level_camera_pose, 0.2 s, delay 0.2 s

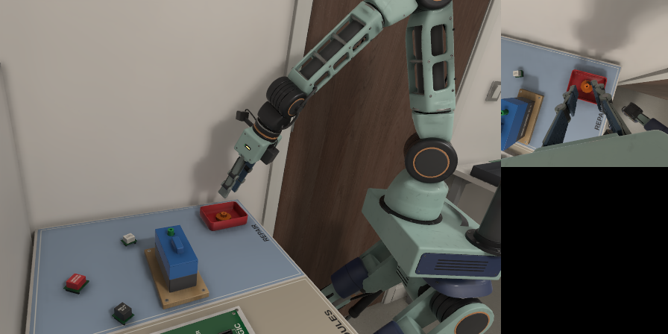R -5 396 772, -35 91 21, 53 1 85, 34. Camera 504, 5 40 92, 99 -11 0
R499599443465591521553501585034

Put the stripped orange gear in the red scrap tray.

R507587437465591521553500585080
